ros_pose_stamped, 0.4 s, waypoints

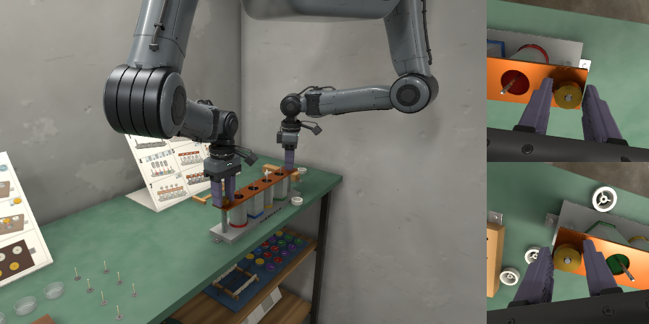R 265 -167 119, 0 -1 -100, -73 68 -1, 36. L 150 152 119, -1 0 -100, -30 95 0, 36. Base. Camera -549 508 521, 80 -48 -35, -51 -86 0
right_pose: {position: {x: 0.2649, y: -0.1672, z: 0.1189}, orientation: {x: 0.399, y: -0.917, z: 0.004, w: 0.000}}
right_gripper: {position: 0.0364}
left_pose: {position: {x: 0.1502, y: 0.1521, z: 0.1191}, orientation: {x: 0.151, y: -0.989, z: -0.001, w: 0.004}}
left_gripper: {position: 0.0363}
base: {forward: 0.0000, left: 0.0000, turn_left: 0.000}

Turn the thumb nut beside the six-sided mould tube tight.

right_pose: {position: {x: 0.2641, y: -0.1671, z: 0.1195}, orientation: {x: 0.770, y: -0.638, z: 0.005, w: 0.001}}
left_pose: {position: {x: 0.1507, y: 0.1520, z: 0.1196}, orientation: {x: 0.578, y: -0.816, z: -0.001, w: 0.000}}
base: {forward: -0.0001, left: 0.0002, turn_left: 0.000}
